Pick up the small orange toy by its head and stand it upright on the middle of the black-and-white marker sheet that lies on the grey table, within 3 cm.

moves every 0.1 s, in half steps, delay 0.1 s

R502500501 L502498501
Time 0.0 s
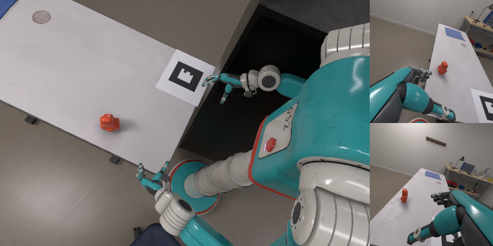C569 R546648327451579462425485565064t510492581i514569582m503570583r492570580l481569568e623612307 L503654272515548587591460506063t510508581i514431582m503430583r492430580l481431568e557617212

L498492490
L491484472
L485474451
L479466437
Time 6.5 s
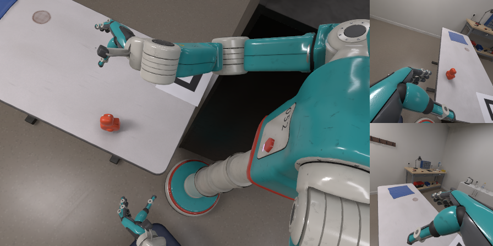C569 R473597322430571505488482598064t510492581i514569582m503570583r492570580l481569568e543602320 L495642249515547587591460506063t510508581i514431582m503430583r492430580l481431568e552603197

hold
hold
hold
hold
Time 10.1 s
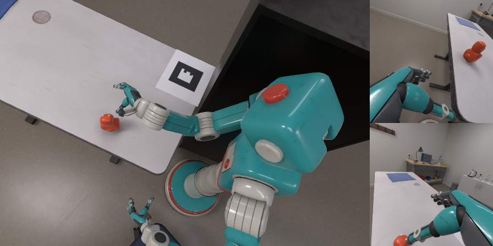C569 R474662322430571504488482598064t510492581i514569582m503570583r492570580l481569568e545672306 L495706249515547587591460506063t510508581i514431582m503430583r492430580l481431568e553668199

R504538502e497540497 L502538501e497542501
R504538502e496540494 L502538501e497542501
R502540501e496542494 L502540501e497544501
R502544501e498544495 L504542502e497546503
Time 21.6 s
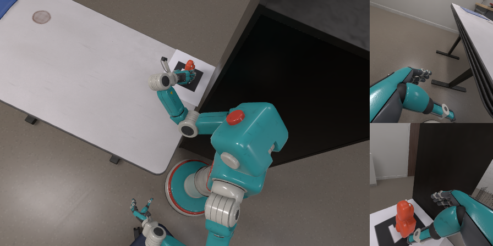C569 R529690371514572568598482498064t510492581i514569582m503570583r491570580l482568568e538699319 L495737249515547587591460506063t510508581i514431582m503430583r492430580l481431568e554699199

hold
hold
hold
hold
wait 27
done
